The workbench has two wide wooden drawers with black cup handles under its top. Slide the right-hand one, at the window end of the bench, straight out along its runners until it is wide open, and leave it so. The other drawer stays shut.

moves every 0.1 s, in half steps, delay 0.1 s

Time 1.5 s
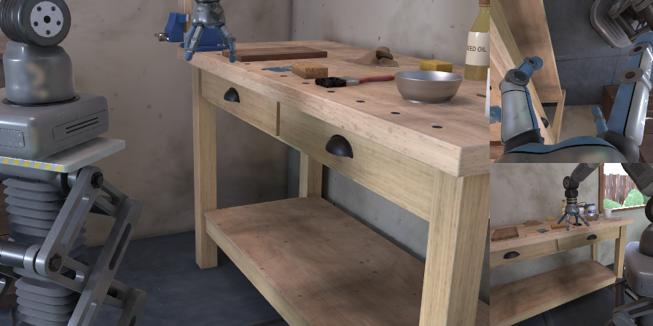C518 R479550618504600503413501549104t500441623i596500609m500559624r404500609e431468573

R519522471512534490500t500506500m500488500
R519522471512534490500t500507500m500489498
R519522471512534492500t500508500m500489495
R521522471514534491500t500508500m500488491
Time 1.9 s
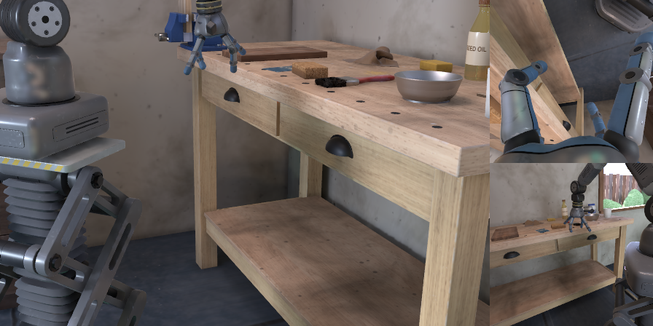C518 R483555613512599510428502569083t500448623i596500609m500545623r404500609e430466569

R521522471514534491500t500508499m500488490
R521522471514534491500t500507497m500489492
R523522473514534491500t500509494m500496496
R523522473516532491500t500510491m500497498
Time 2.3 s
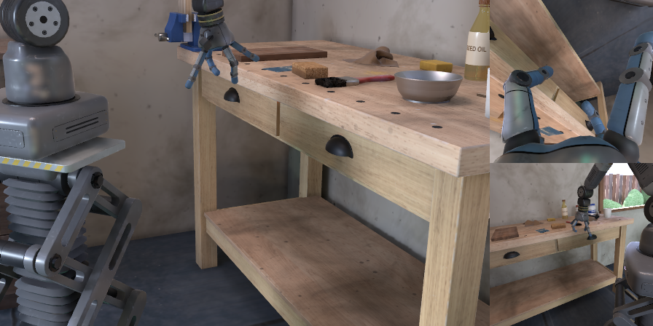C518 R488561607522596515448498585059t500458622i596500609m500531613r404500609e431465566

R523522473516532491500t500512490m500497499
R523522471516532493500t500510494
R523522473516532493500t500505500m500495498
R523522473516532491500t500503501i498500502m500487494r502500502
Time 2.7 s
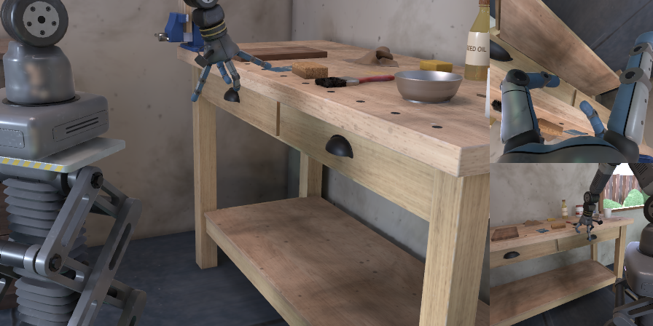C518 R493566602531593520470490595042t500471612i596500609m500527611r404500609e433465564

R525522473518532491500t500497500i500500499m500500501r500500499
R525524473518532493500t500499498
R525524473518532493500t500501498m500506503
R527524473520532491500i502500498r498500498
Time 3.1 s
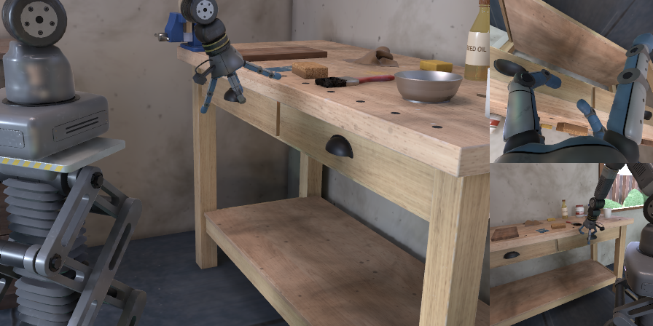C518 R499571596542588523492479597038t500472612i594500610m500523610r406500610e437467563

R527522473520530491500i502500498r498500498
R527522473520530491500i502500498r498500498
R527524473520530491500
R527524473522528491500i502500498r498500498
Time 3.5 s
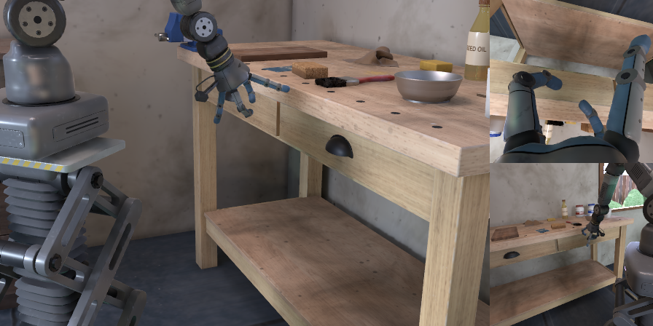C518 R505576591553582524513465593038t500474611i593500612m500526611r407500612e442471563

R529524475524528491500i502500498r498500498
R529524475524528491500i504500496r496500496
R529524475524528489500
R529524477524526489500
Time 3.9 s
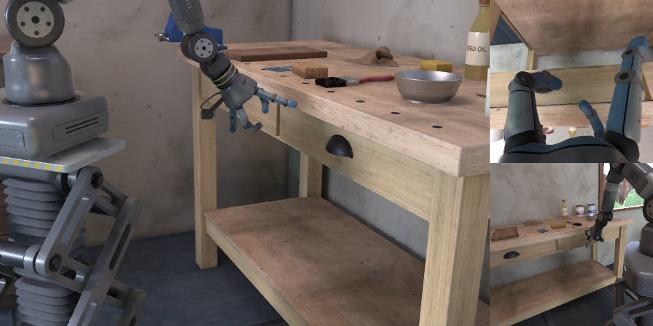C518 R511582586563574525529448581038t500474611i592500613m500526611r408500613e449477562

R529524477524526489500
R529524477524524489500
R529522475525524487500
R529522477527524485500
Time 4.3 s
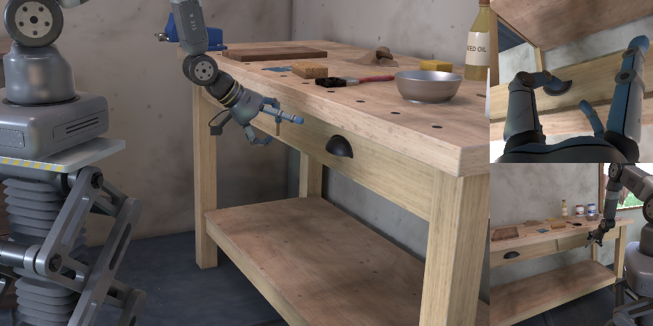C518 R518587581573564524538433563038t500474611i592500612m500526611r408500612e456486561

R531524477527522485500
R531524477527520483500
R531524479527518483500
R529522479527516481500
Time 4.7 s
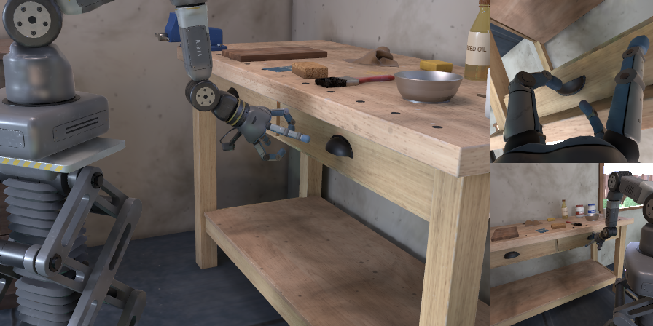C518 R525592576584550522538417541038t500474611i592500612m500526611r408500612e462497559

R529522481527516481500
R529522481527514479500
R527520481525512479500
R523518483523510479500
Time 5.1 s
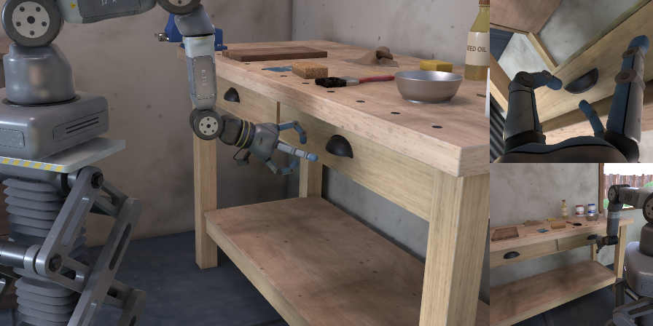C518 R532597572592533521529406519038t500474611i592500612m500526611r408500612e467512557

R517514487517508481500
R512508492511504488500
R506504496508502492500
R502500498
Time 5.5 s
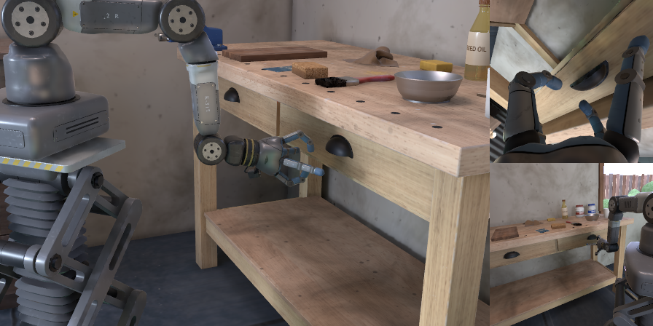C518 R537600569597518519517402505038t500474611i592500612m500526611r408500612e468523556

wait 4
R498498498
hold
R498496498
hold
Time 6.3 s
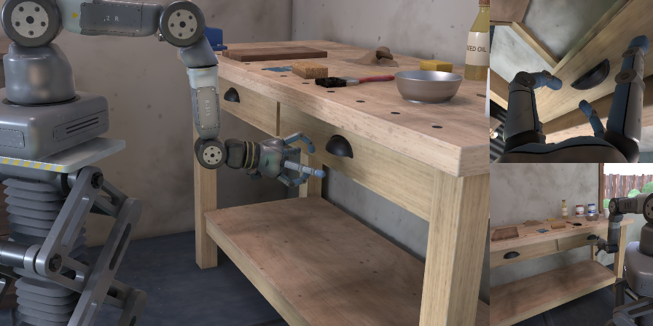C518 R537601568597516519515401503038t500474611i592500612m500526611r408500612e468525556

hold
R500498500502500498500
R506492502504496492500
R512488505505490484500
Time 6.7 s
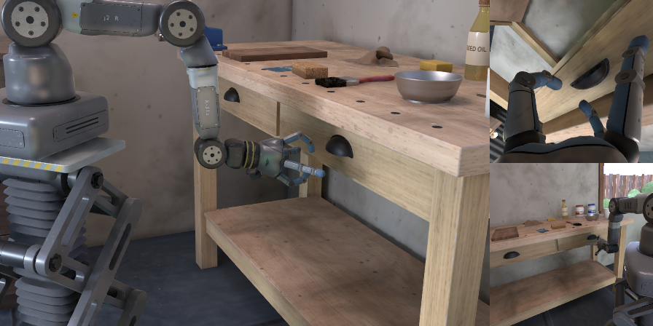C518 R537600568597515519515401503038t500474611i592500612m500526611r408500612e468525556

R522482509507488478500
R529476513509486474500
R531476515509484472500
R533480515509484472500
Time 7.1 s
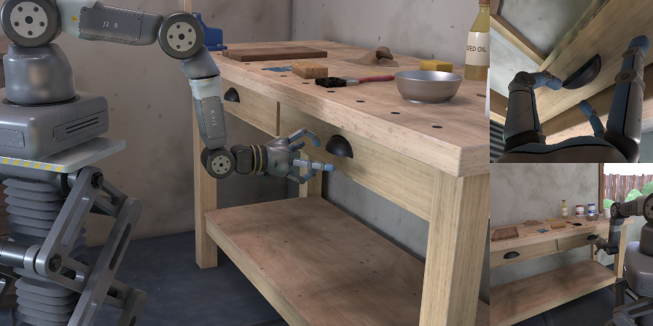C518 R542597571596499527500400499038t500474611i592500612m500526611r408500612e468532553

R533484515509484472500
R531488515509486476500
R524492511505492486500
R518490507502496494500t500505500m500495500
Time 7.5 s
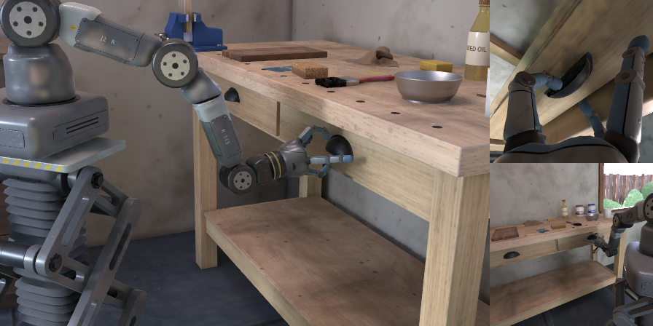C518 R549593574590478537480402491038t500474611i592500612m500526611r408500612e464546550

R512488503
R504490502t500505500m500495500
R502492500t500503500m500495500
R502494500t500503500m500495500
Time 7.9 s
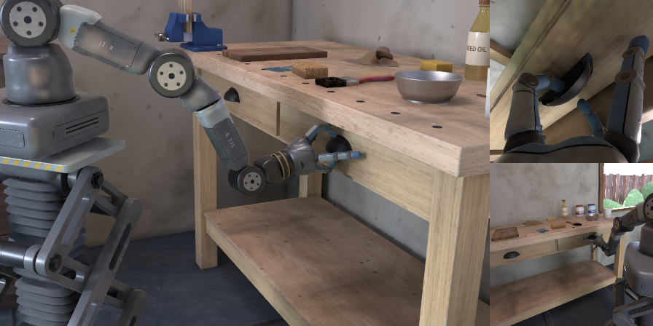C518 R552591576589475538478403490029t500479611i592500612m500522611r408500612e463548550

Rt500503500m500495500
R500496500t500503500m500495500
R500496500t500504500m500495500
R500496500t500504500m500495500
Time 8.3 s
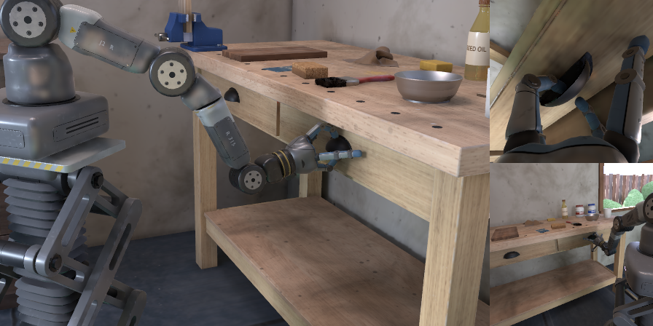C518 R552591576589476538478403490021t500482611i592500612m500516611r408500612e463548550

Rt500504500m500495500
Rt500499500m500495500
Rt500503498m500495497
Rt500504497i502500498m500494495r498500498
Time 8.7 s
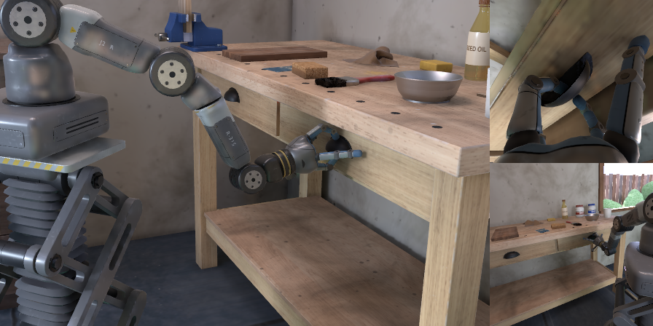C518 R552591576589476538478403490013t500484611i592500612m500511612r408500612e464548550

Rt500506497i501500499m500493495r499500499
R496496498m500493495
R490496496t500505498i501500499m500492494r499500499
R486496493500500500500t500505498i501500499m500491493r499500499
R478498491498500502500i501500499m500489491r499500499
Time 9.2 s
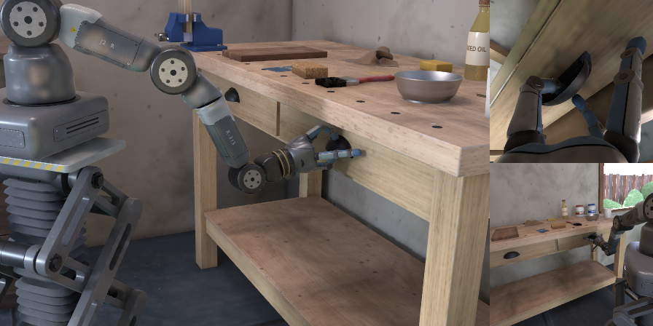C518 R552591576589476538478403490008t500489609i590500614m500510612r410500614e464547550

R465500485498500504500i501500499m500488490r499500499
R453502478496498508500t500506497m500486489
R437504471493496516500t500511492m500489493
R420506463489494522500t500513490i502500499m500489492r498500499
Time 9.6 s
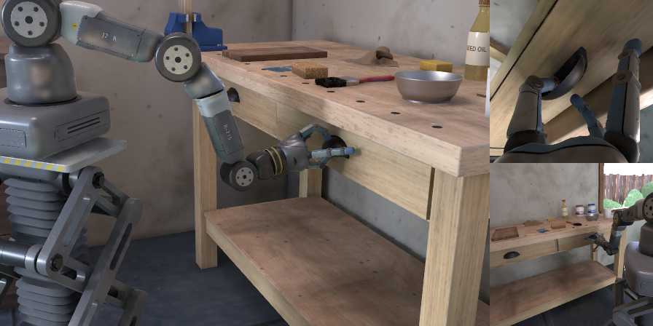C518 R546590573589479540481402492010t500484614i588500615m500508609r412500615e466541549

R410506460489492526500
R408506458487490527500
R406506456491490520500t500515488i500500499m500488495r500500499
R406506456495490514500
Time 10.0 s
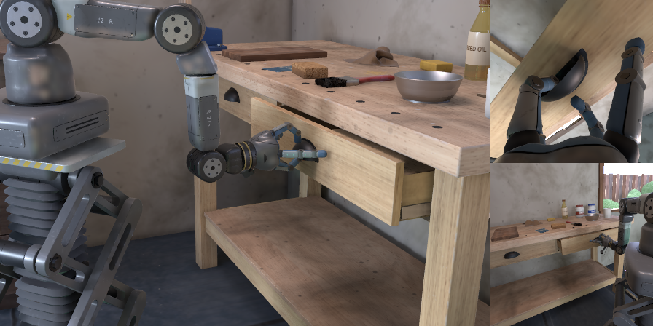C518 R529590566588495546495400498011t500484614i590500614m500508605r410500614e469526542

R412508460496492508500t500516486i497500502m500487496r503500502
R422508463496494506500t500517486i494500504r506500504
R439506471t500517485i495500503m500486496r505500503
R451506476498498508500t500518485i495500503m500485496r506500504
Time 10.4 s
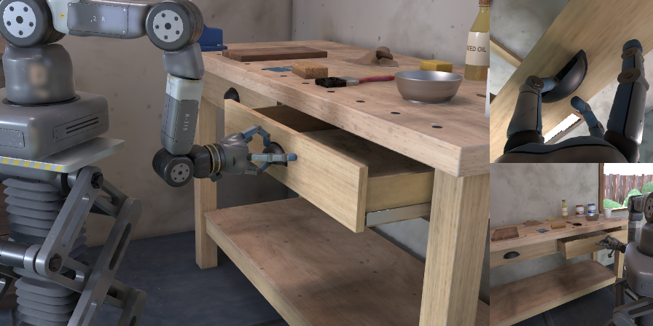C518 R513590559586496551497400499011t500484614i586500616m500509605r412500615e468524531

R465506481t500518484i496500502
R475506485
R484506489t500519483i496500502m500484495
R490506492
